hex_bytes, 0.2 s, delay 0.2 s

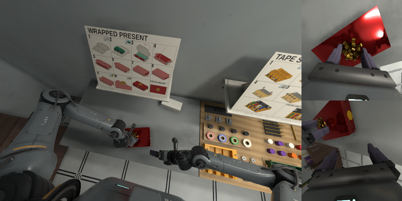R 48 755 -56, -53 84 9, 84 54 -6, 94. L -129 801 43, 12 98 15, 78 0 -63, 58. Base. Camera 889, 0 92 38, 100 0 0

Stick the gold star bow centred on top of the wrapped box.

8008008008008008000007E77F1871800800800630800800800
